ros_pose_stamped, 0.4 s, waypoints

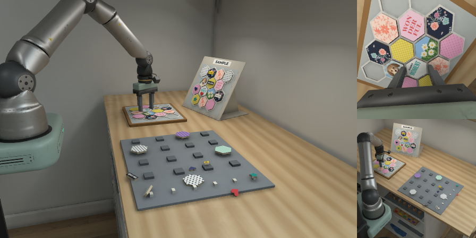R 489 345 850, 0 0 -100, -87 -50 0, 56. Camera 264 -940 1230, 27 91 -32, 96 -29 0
pose: {position: {x: 0.4889, y: 0.3452, z: 0.8500}, orientation: {x: 0.866, y: -0.500, z: 0.000, w: 0.001}}
gripper: {position: 0.0562}

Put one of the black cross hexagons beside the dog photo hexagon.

pose: {position: {x: 0.4883, y: 0.3411, z: 0.8670}, orientation: {x: 0.868, y: -0.496, z: 0.000, w: 0.001}}
